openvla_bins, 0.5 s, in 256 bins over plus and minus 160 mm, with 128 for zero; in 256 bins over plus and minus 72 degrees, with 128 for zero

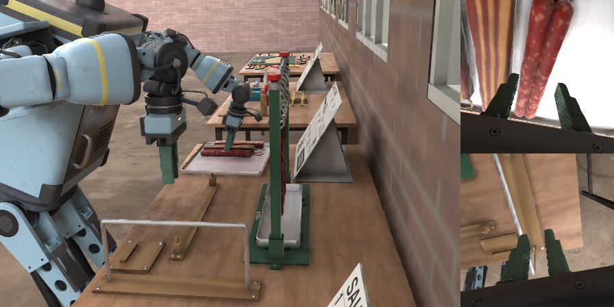R -111 39 938, 4 96 29, -15 29 -94, 20. L -5 -32 1933, -23 91 34, -20 29 -93, 48. Base. Camera 576, -4 -96 -29

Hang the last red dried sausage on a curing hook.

128 128 128 128 128 128 47 128 145 133 128 128 128 111 128 128 128
